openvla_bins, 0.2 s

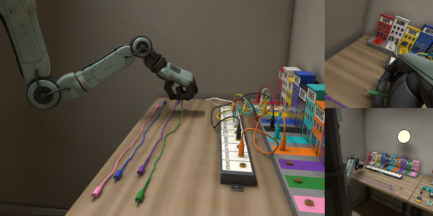R 78 -27 1129, 12 83 55, 98 -2 -19, 0, tips 22 41 128, 26 65 131, 8 52 81, -13 49 73. Base. Camera 330, -1 -96 -28

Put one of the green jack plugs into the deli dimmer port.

137 111 94 93 122 122 0 128 129 127 128 126 126 128 128 126 128 129 127 128 128 128
